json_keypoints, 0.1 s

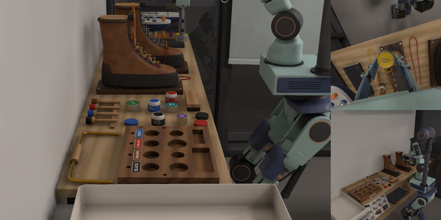R 403 -372 168, 1 0 -100, 1 100 0, 56. Base. Camera 524 1905 687, -2 -93 -37, -100 2 1
{"arm": {"points": [402.2, -371.7, 287.6, 402.6, -410.2, 167.7, 403.2, -333.8, 167.6]}, "base": [0.0, 0.0, 0.000]}

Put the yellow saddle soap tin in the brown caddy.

{"arm": {"points": [404.7, -318.7, 287.7, 404.8, -352.5, 167.5, 405.2, -283.8, 167.9]}, "base": [-0.1, 0.0, 0.000]}
